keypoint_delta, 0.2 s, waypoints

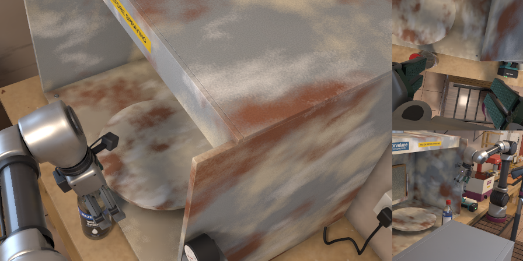R -103 934 543, 26 96 8, 44 -4 -90, 112. Camera 1283, 7 79 61, 100 -9 0

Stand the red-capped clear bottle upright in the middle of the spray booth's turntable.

R453529518541487513526487506
